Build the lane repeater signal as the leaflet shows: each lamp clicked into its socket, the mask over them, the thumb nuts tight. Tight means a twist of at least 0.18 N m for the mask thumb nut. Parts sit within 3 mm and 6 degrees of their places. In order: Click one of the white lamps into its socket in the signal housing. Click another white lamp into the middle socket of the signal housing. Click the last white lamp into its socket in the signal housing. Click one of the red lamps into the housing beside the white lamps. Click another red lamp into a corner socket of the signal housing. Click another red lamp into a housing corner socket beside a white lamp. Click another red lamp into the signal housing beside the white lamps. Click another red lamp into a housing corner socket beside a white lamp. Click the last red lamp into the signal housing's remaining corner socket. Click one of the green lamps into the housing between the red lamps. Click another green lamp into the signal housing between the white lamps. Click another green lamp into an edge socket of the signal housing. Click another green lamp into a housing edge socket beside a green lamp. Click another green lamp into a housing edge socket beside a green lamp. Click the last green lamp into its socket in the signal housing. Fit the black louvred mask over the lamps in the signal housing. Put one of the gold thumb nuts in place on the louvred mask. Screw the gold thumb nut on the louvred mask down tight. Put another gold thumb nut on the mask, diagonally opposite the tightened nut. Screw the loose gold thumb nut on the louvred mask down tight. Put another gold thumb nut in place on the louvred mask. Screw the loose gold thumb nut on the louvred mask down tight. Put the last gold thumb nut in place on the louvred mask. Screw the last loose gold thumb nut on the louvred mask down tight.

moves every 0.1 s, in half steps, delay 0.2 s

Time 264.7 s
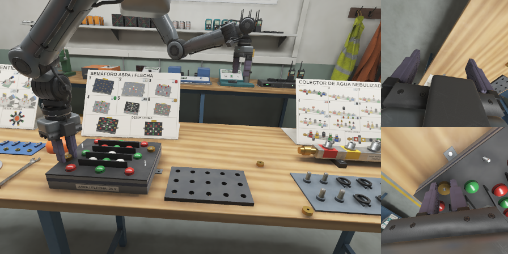C522 R409584387500600500566500575025e460467360 L563533515500600500530500405094e484508545

R500502500500562500500
hold
hold
R500502500500500500500
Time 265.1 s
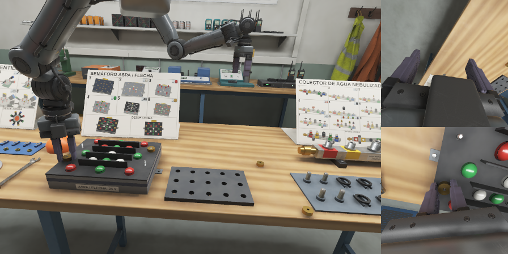C522 R409584387500600500593500537025e459466359 L563533515500600500530500405094e484508545

hold
R500502500500500500514
R500502500500498500509
R500502500500498500500
hold
R500500500500492500500
R500500500500456500500
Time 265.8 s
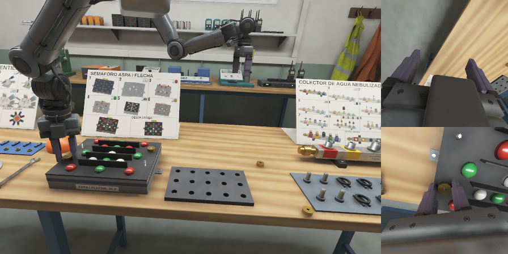C522 R409584387500600500593500537036e459466359 L563533515500600500530500405094e484508545

R500500500500416500500e513514503
R500500500500398500500
R500500500500394500500
R500500500500394500500
